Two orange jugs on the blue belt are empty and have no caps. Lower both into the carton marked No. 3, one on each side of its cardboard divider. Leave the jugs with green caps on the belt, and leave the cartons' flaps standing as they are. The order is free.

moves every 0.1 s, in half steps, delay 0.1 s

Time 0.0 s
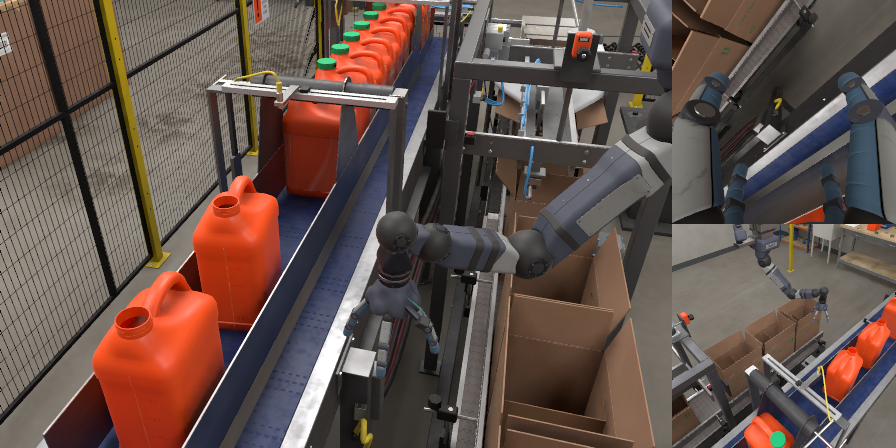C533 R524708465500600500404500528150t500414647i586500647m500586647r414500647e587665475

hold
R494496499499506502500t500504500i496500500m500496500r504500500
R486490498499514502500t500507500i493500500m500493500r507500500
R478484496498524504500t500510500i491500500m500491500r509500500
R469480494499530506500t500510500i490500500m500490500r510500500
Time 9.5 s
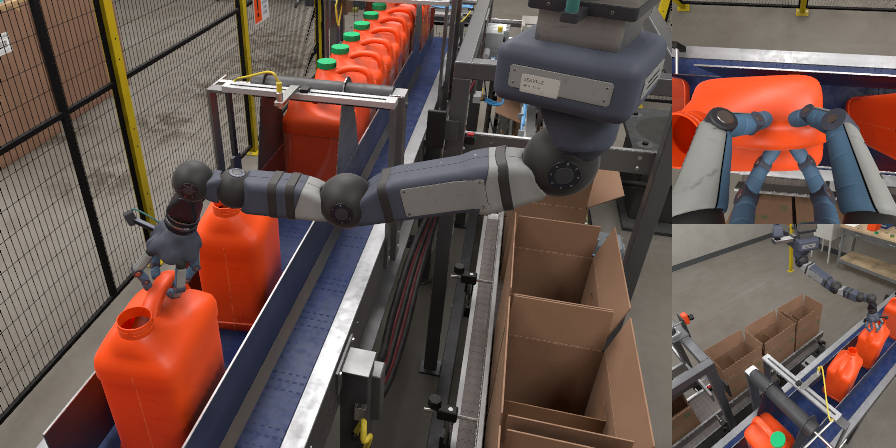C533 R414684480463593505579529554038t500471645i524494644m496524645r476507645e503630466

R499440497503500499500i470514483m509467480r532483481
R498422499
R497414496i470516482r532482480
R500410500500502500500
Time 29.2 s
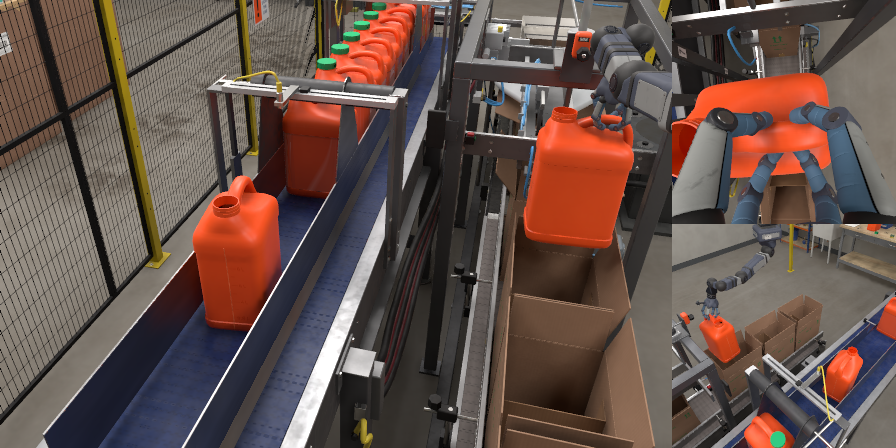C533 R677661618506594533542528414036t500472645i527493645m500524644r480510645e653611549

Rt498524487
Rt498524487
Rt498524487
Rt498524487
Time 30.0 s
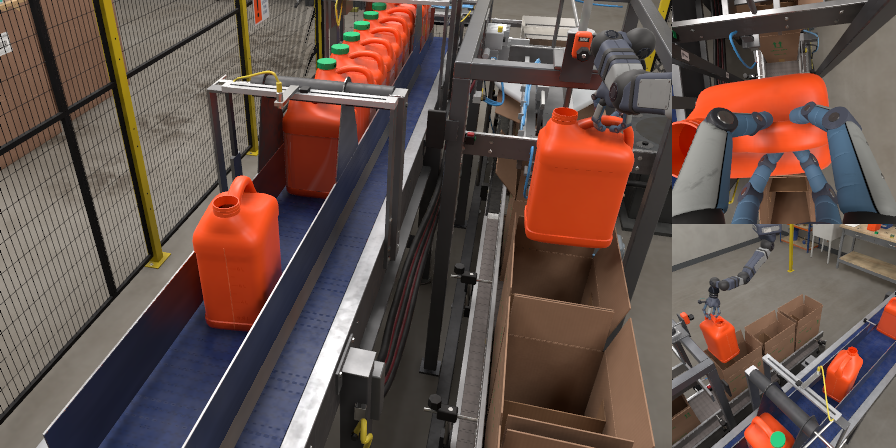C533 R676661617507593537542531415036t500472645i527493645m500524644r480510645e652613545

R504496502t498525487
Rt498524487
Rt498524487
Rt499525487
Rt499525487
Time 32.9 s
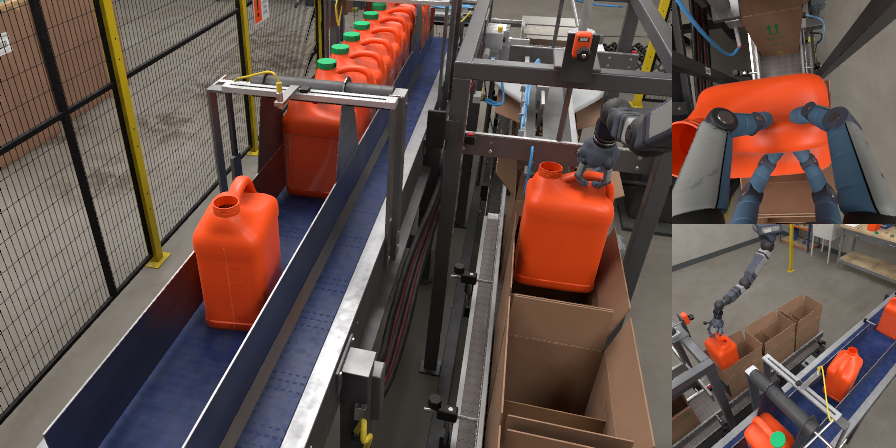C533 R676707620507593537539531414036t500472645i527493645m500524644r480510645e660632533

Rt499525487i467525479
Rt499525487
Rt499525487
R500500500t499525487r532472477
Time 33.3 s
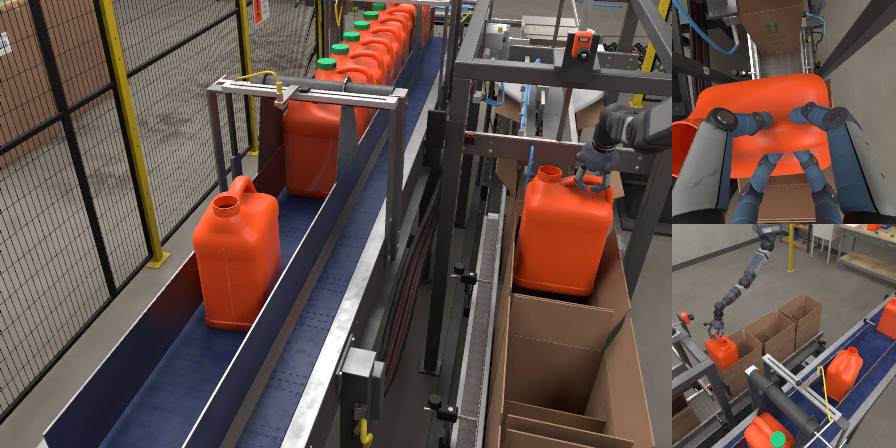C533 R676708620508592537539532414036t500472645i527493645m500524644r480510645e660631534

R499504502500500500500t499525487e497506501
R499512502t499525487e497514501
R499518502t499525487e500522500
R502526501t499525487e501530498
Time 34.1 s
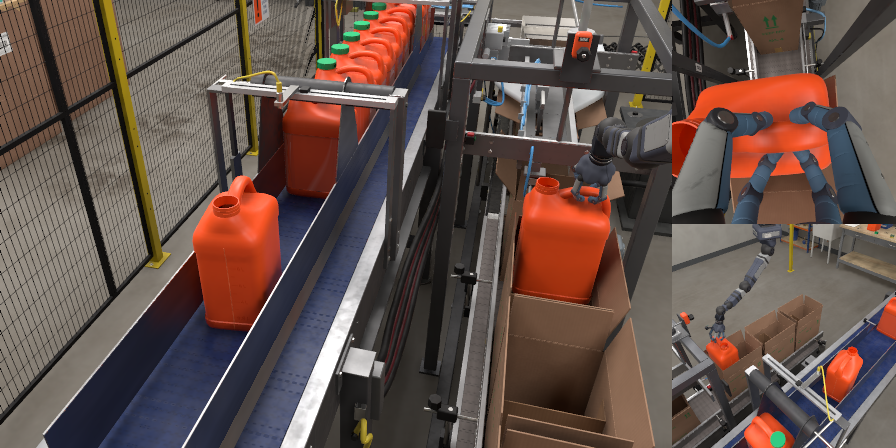C533 R676719620508593537540531414036t500472645i527493645m500524644r480510645e660640534

R501544503t499525487e501536503
R502540501t499525487e500540500
R501538503t499525487e500540500
R499538502t499525487e500542500
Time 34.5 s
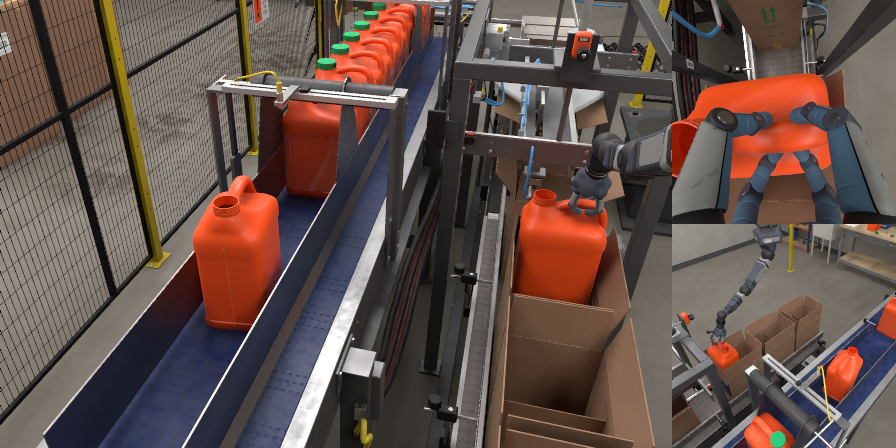C533 R676729620508592537540531414036t500472645i527493645m500524644r480510645e660647535

R499538502t499525487e500542500
R500540500t499525487e500542500
R502538501t499525487e501542498
R500536500t499525487e499544497
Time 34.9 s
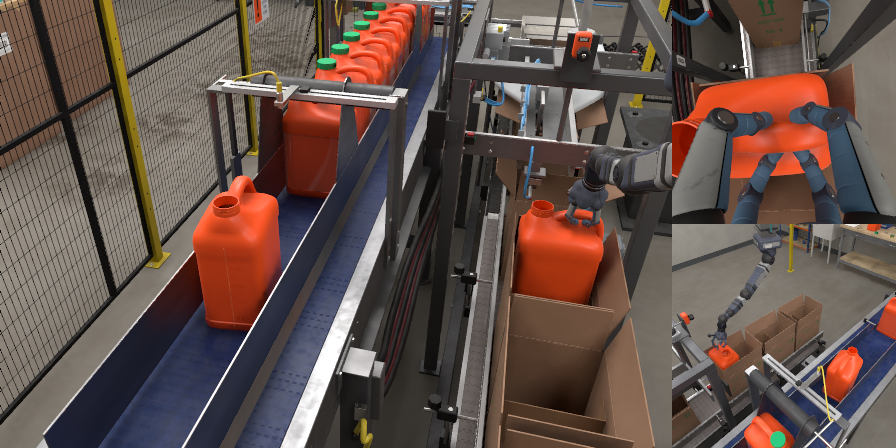C533 R676738620508592537540531414036t500472645i527493645m500524644r480510645e660656535

R499534502t499525487e499542497
R499538502t499525487e500538500
R501538503t499525487e502538501
R502536501t499525487e500542500
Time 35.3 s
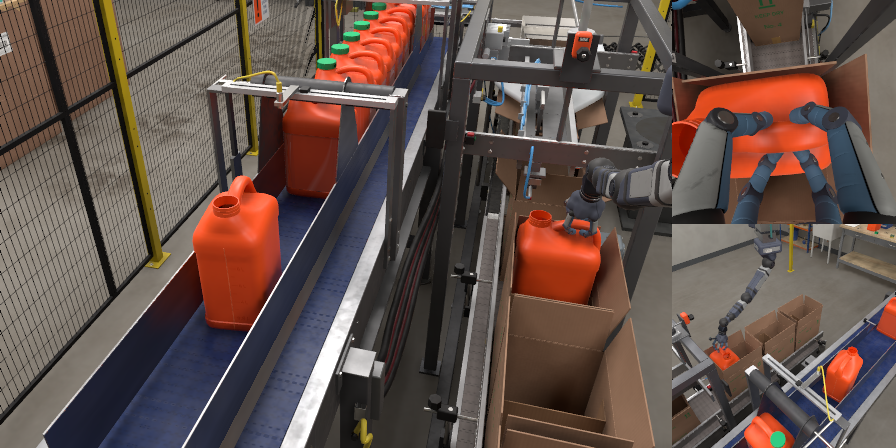C533 R676747620508592537540531414036t500472645i527493645m500524644r480510645e660665535

R502536501e501542498
R499538502e500542500
R499540502e500542500
R499538502e500542500
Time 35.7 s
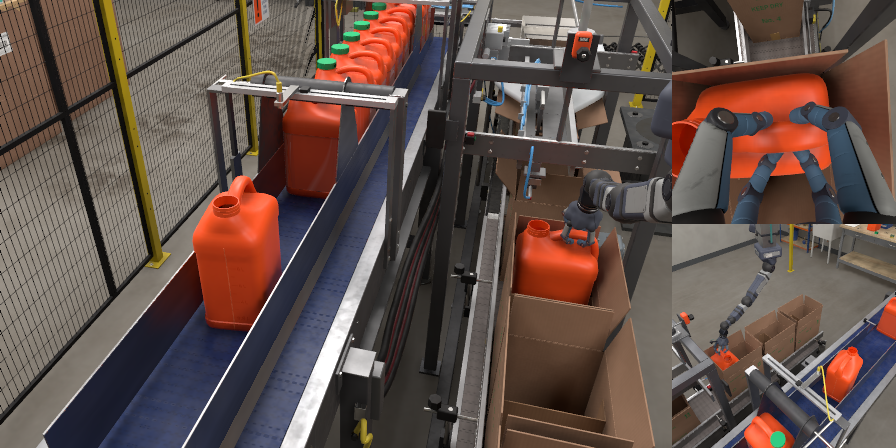C533 R676755620508593537540531414036t500472645i527493645m500524644r480510645e660674535

R500540500e500540500
R500538500e500538500
R501532503e501540498
R501534503e501542498
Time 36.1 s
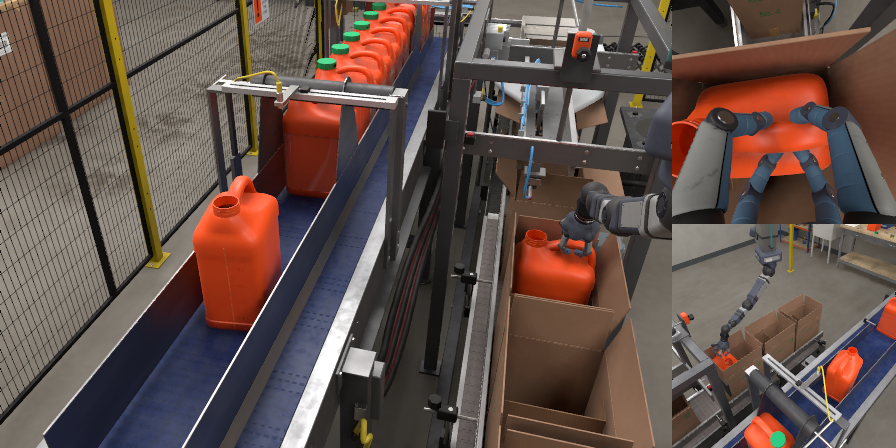C533 R676764620508592537540531414036t500472645i527493645m500524644r480510645e660683535

R500540500e500542500
R500538500e500540500
R499536502e500540500
R501536503e500540500
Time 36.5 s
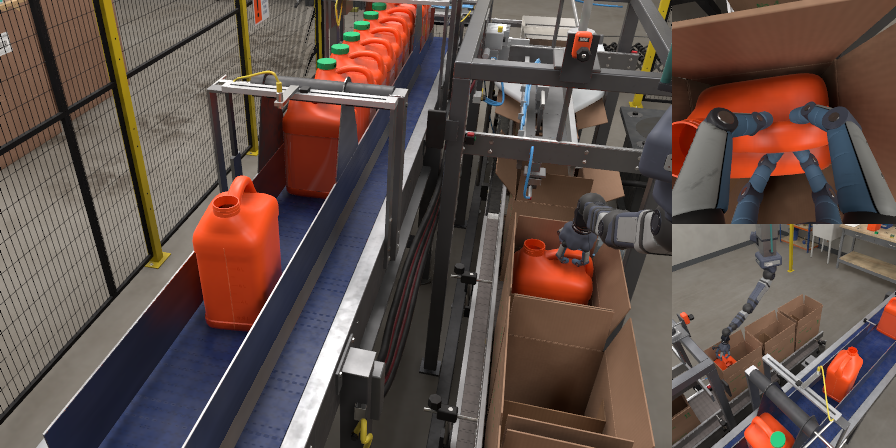C533 R676773620508593537540531414036t500472645i527493645m500524644r480510645e660692535

R499540502e500540500
R502540501e500542500
R499538502e501544498
R500538500e501544498
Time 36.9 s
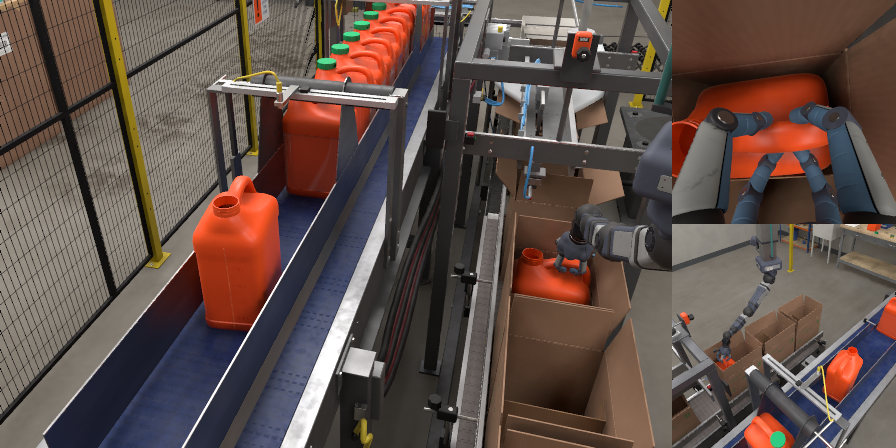C533 R676782620508592537540531414036t500472645i527493645m500524644r480510645e660701535

R500538500e500540500
R501536503e500538500
R501534503e501544498
R499530502e498550495
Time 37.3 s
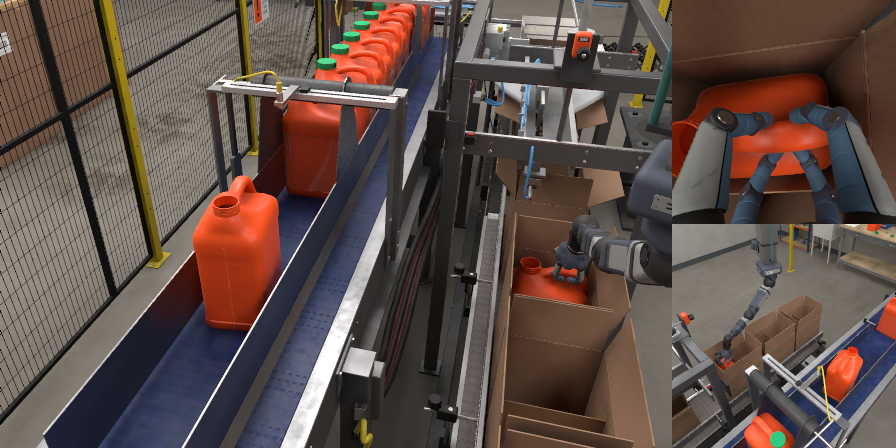C533 R676791620508592537540531414036t500472645i527493645m500524644r480510645e660709535

R500526500e499548493
R500518500e500532496
R502510501e500512500
Re501502503
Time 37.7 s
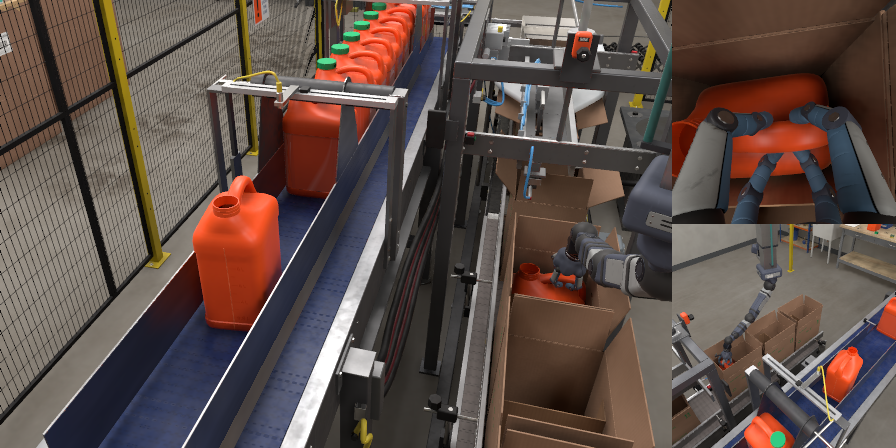C533 R676796620508592537540531414036t500472645i527493645m500524644r480510645e660719534

hold
hold
R498502499500500500500t499513494i480513491m507481490r522489488
Rt500500501i499500500m500499500r501500500
R500500500t500499500i501500500m501500500r499500500
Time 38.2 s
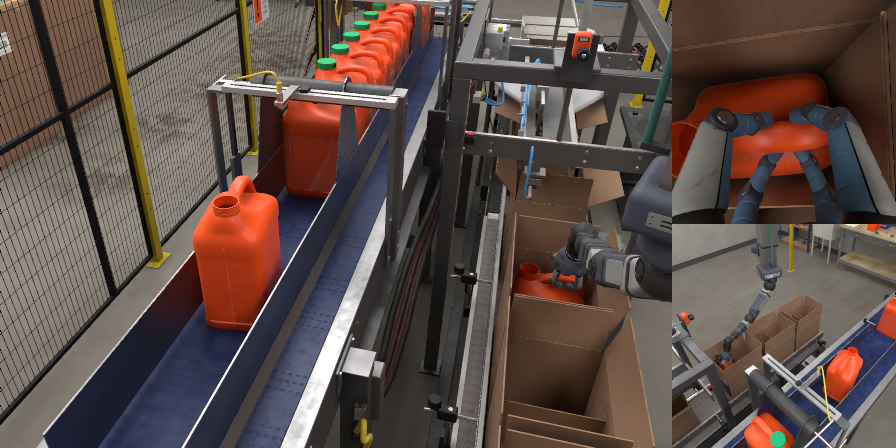C533 R676796621508592537540531414037t500471645i527493645m500524644r480510645e660719534

R500498500m501500500
R500496500t500500499i500502500m501500500r500498500
R500494500t500499500i501502500m501500500r499498500
Rt500495500i505502500m501505500r495497500
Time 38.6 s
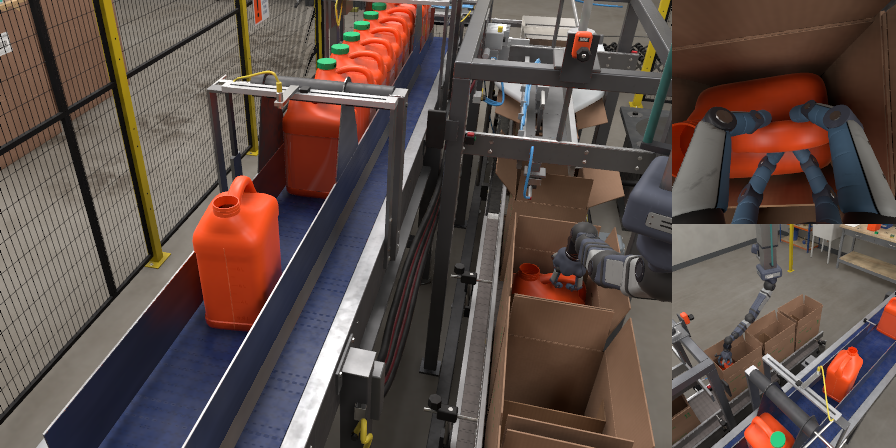C533 R676795620508593537540531414041t500469645i529491645m499526644r478512645e660719534

R499494502t500489501i511504501m501512501r486496500
R499494502t500487501i516505501m501518501r477494500
R500496500t500487501i514506501m500516501r472489499
R500496500m500510501r475489498
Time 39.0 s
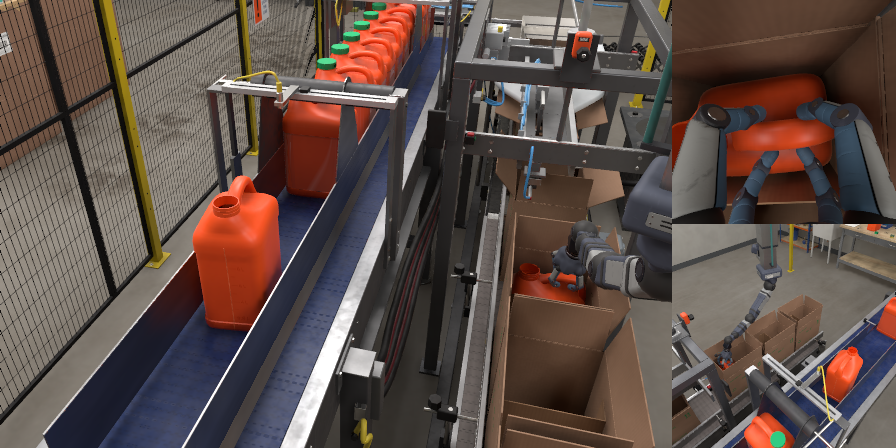C533 R676794621508592537540531414061t500459646i538495646m500537645r466509646e660720533

R500494500t500497500r488492499
R500482500t500501500i501501500r502499501
R500466500r508501502
R500448500t500501500
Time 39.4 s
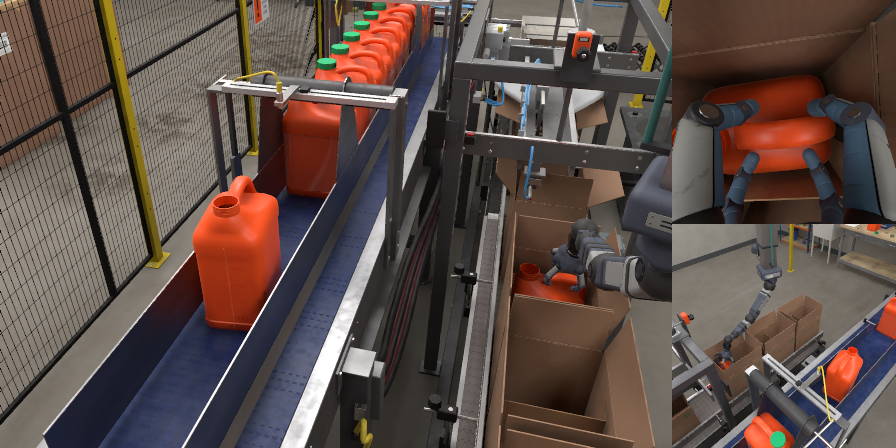C533 R676792621508592537540532414078t500452646i547499646m500546646r446498645e660721533

R500430500r504501501
R500414500
R500406500499498502500
R500402500
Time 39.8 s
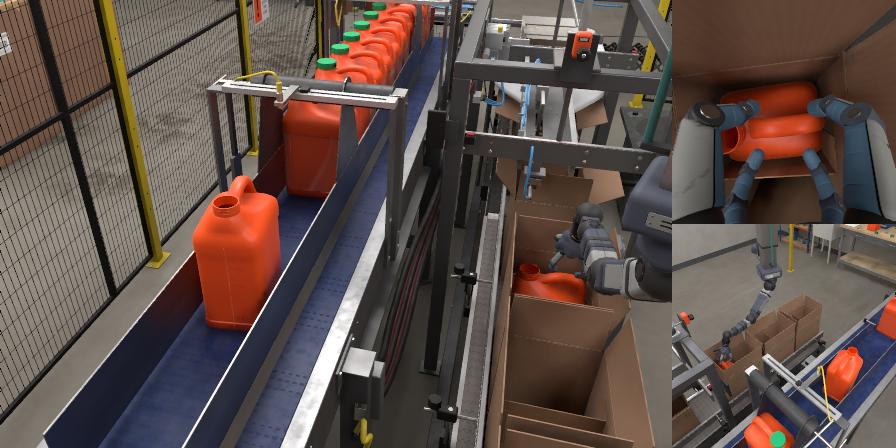C533 R676777621508592538540532414077t500453646i547500646m500546646r452500647e659723531

R502400501
R499398502
R499402502
R491414514499490497500
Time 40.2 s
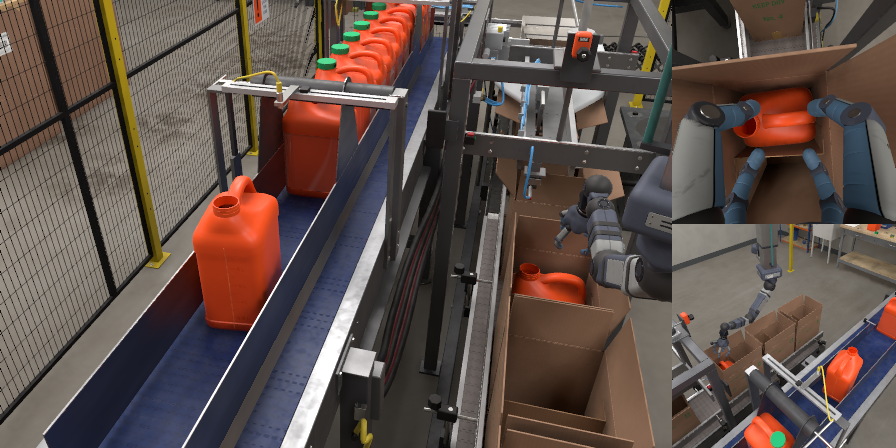C533 R676755621507592538540532414077t500453646i547500646m500546646r453500647e661718534

R483430527501480494500
R478454534502474490500
R473476534502470490500
R470484535502470490500
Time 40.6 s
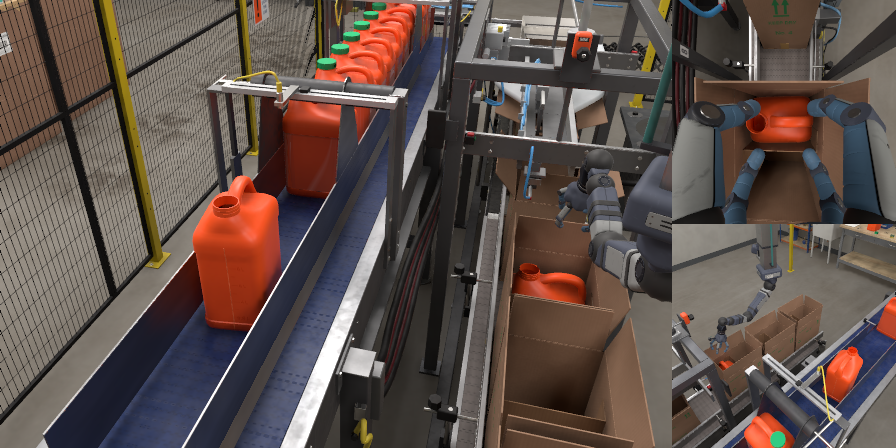C533 R673740626506592539552531420077t500453646i547500646m500546646r453500647e660709540

R471482537503472488500
R471484537503470488500
R470484536503470488500
R468484536505470489500
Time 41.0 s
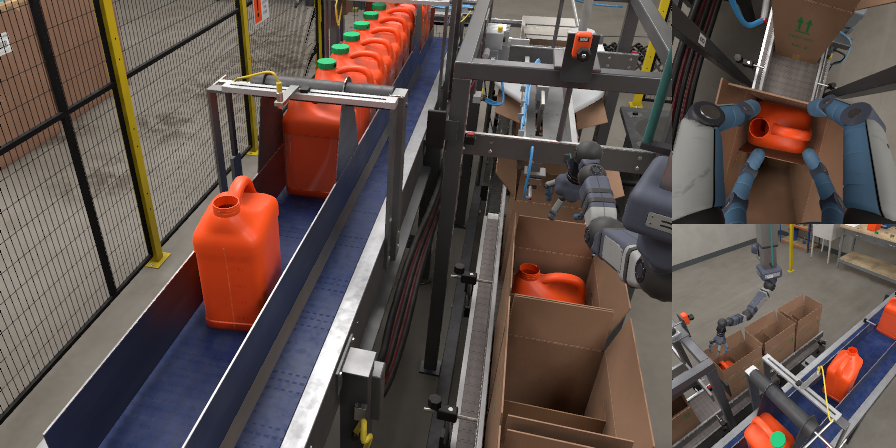C533 R668737633505591542569527433077t500453646i547500646m500546646r453500647e657701544

R470484535505472489500
R466484535505472489500
R468482536503472488500
R481490522502484492500
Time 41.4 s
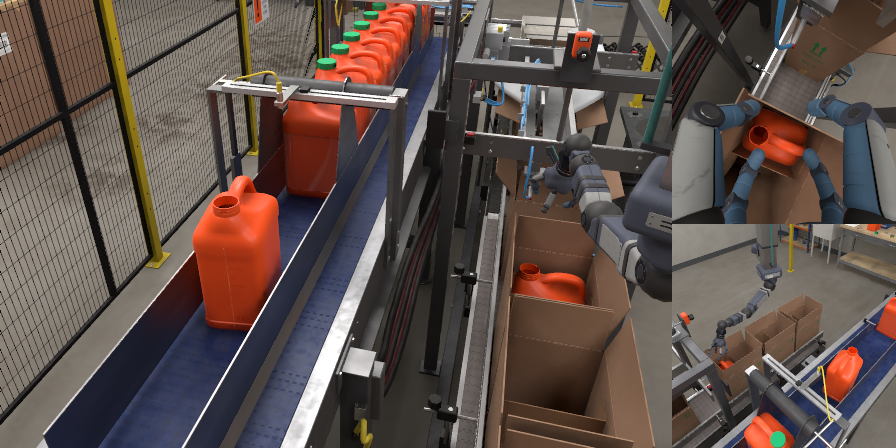C533 R660733641503589546586521454077t500453646i547500646m500546646r453500647e655692548

hold
hold
R501500498502500501500
hold
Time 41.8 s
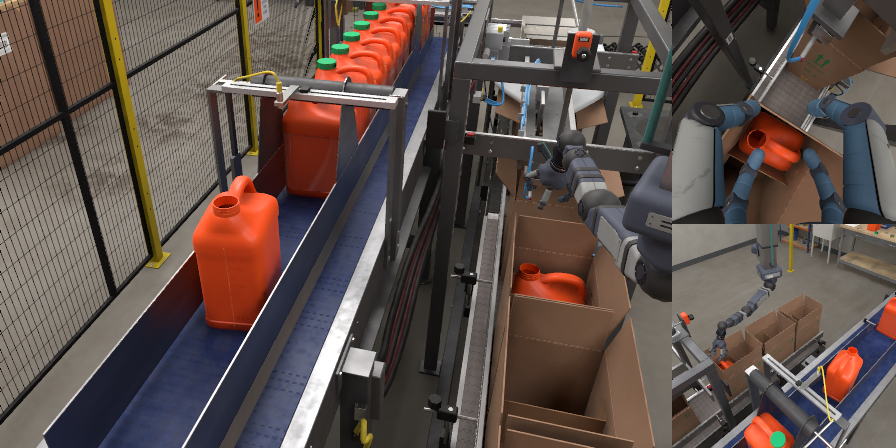C533 R657731644503589546590518460077t500453646i547500646m500546646r453500647e652686549

hold
hold
R499494502
R500486500e499482502
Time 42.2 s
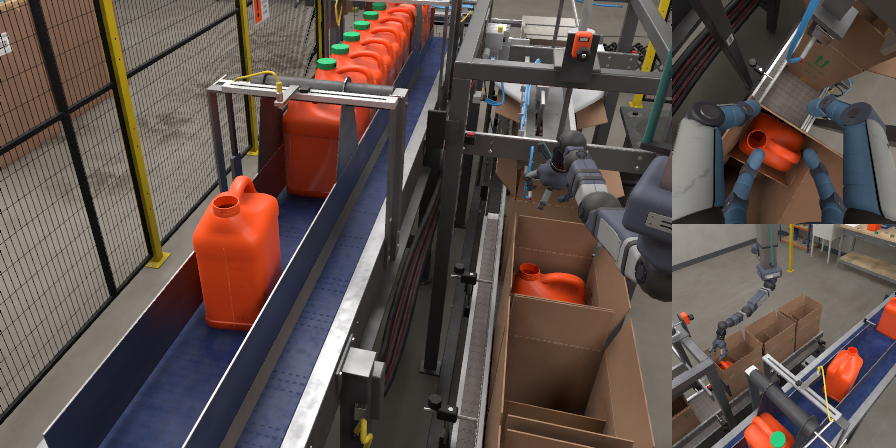C533 R657731644502588547590519460077t500453646i547500646m500546646r453500647e653688549

R500476500e500474500
R500470500e501468503
R500464500e500462500
R500452500e500454500
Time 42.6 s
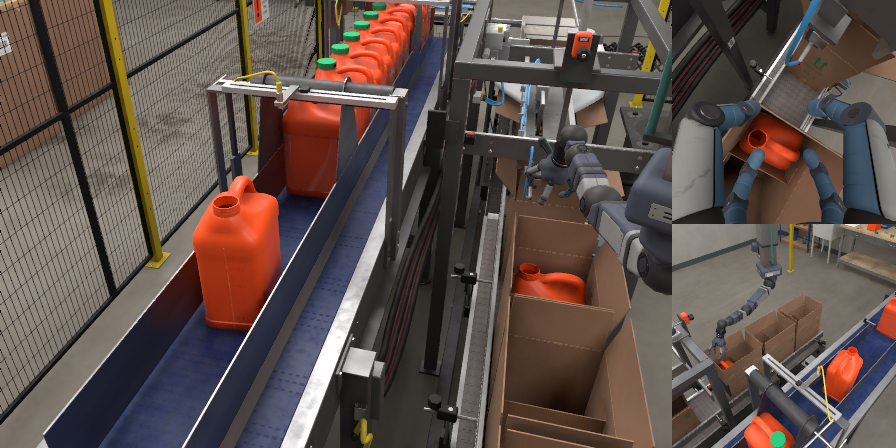C533 R657726644502588547590519460077t500453646i547500646m500546646r453500647e653683549

R500446500e499450502
R500448500e499450502
R500452500e500452500
R500456500e500454500
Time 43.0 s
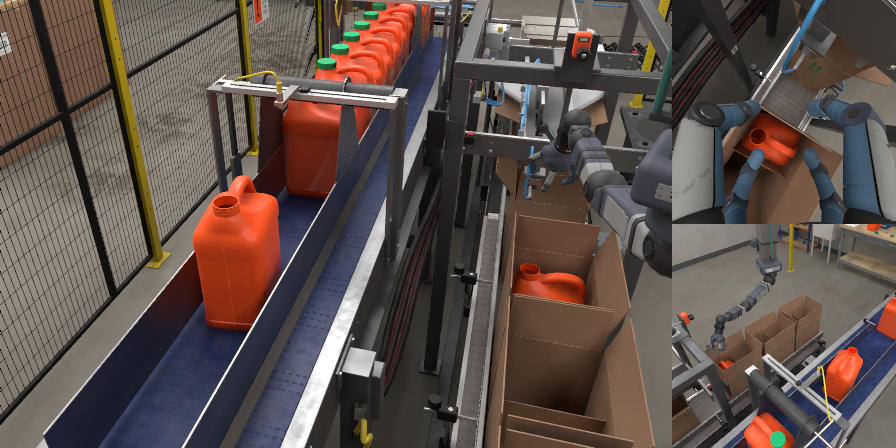C533 R657715644502588547590519460077t500453646i547500646m500546646r453500647e653672549

R500458500e500456500
R500458500e500456500
R501454498e500454500
R500454500e500454500
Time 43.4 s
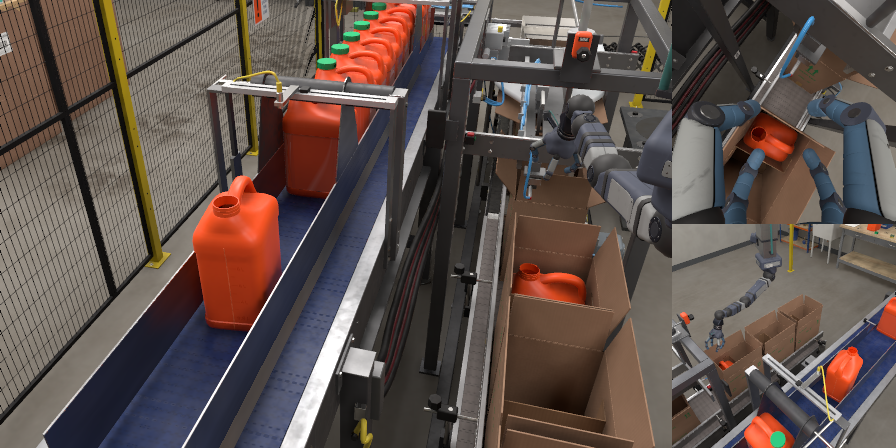C533 R657705644502588547590519460077t500453646i547500646m500546646r453500647e653662549

R500454500e500454500
R500456500e500456500
R500456500e500456500
R500458500e500456500
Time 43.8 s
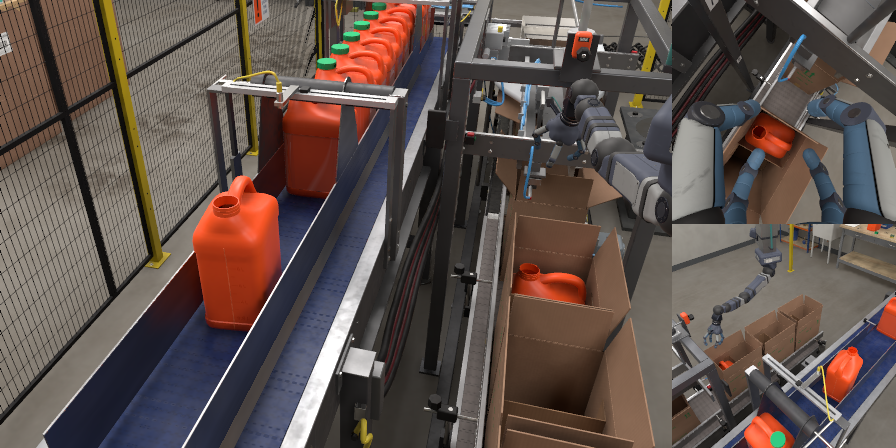C533 R657695644502588547590519460077t500453646i547500646m500546646r453500647e653652549

R500458500e500456500
R500456500e500456500
R500456500e500456500
R500456500e500456500
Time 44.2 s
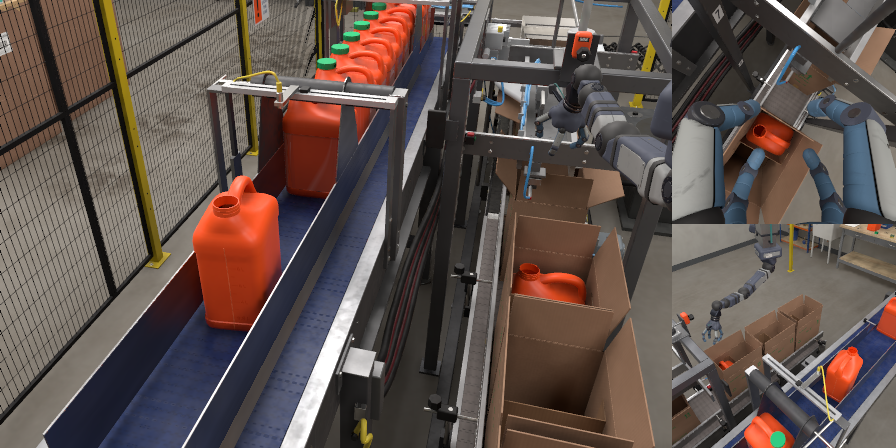C533 R657685644502588547590519460077t500453646i547500646m500546646r453500647e653642549

R500456500e500456500
R500458500e500456500
R500458500e500456500
R500460500e500458500
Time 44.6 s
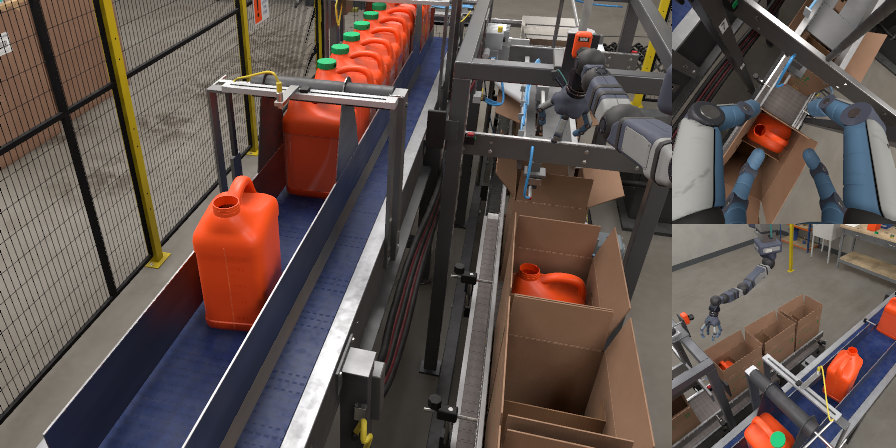C533 R657676644502588547590519460077t500453646i547500646m500546646r453500647e653633549

R500466500e500462500
R500476500e500470500
R500486500e500482500
hold
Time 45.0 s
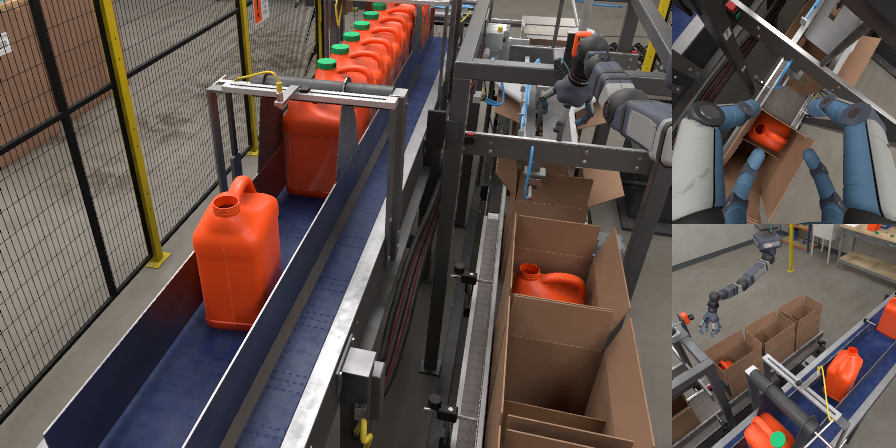C533 R657668644502588547590519460077t500453646i547500646m500546646r453500647e653624549

hold
hold
B500498503
B499492511
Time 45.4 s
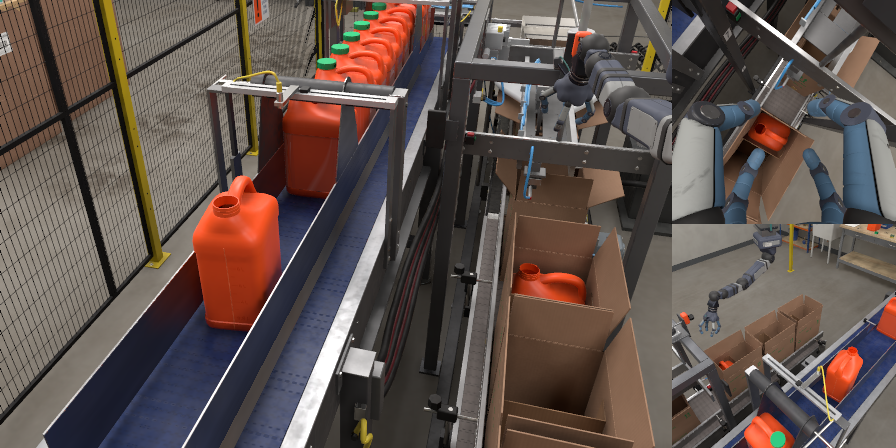C533 R657668644502588547590519460077t500453646i547500646m500546646r453500647e653624549

B498485522
B498477534
B498470544
B497463553
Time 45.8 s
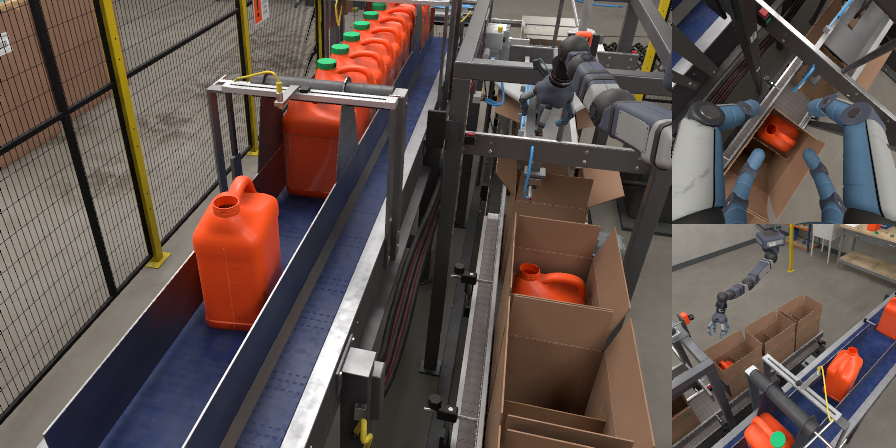C533 R638668639498588547593519468077t500453646i547500646m500546646r453500647e644624545

B497458560
B497454567
B497451572
B497448575
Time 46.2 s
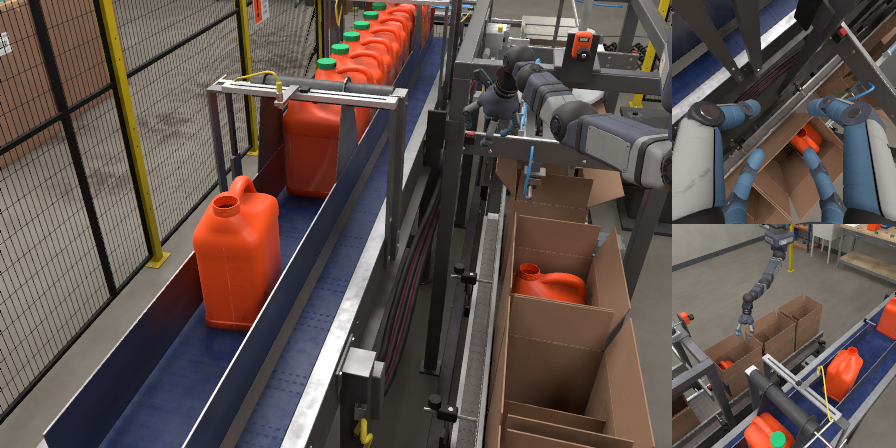C533 R593668618490588546597519486077t500453646i547500646m500546646r453500647e618624528

B497447577
B498447577
B498449575
B497451572
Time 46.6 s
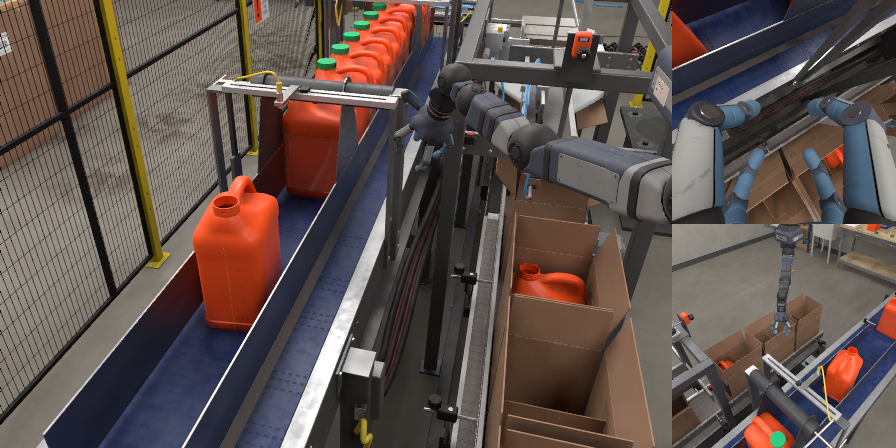C533 R544668582479588542598519509077t500453646i547500646m500546646r453500647e590624501

B497454567
B497458561
B498464553
B498470544
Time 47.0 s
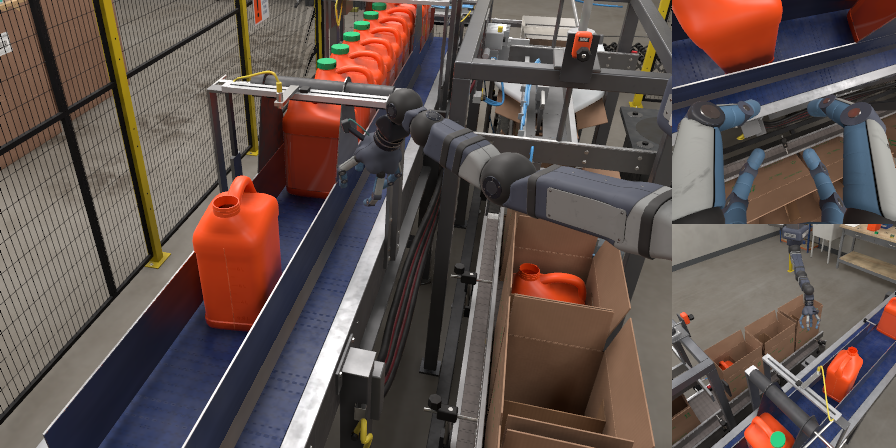C533 R511668544471588537594519528077t500453646i547500646m500546646r453500647e571624472

R502500501 B498477534
B498484523
B499492512
B500500505
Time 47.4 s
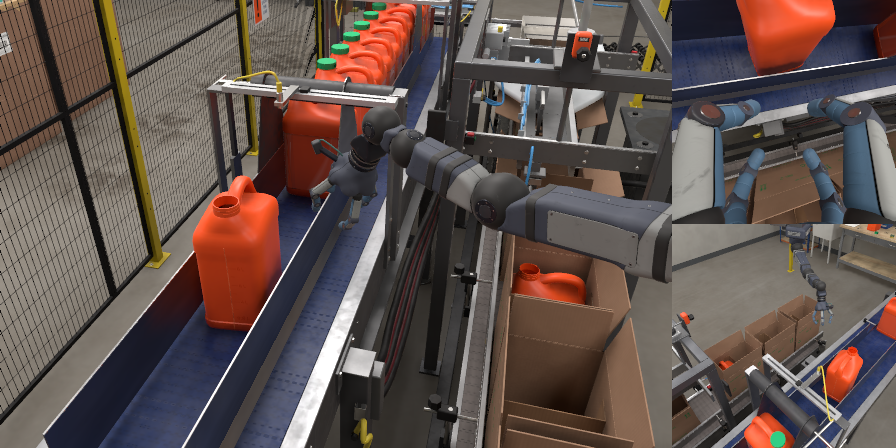C533 R498668523468588534591519537077t500453646i547500646m500546646r453500647e564624455

B501509504
B501518508
B502527513
B503536517
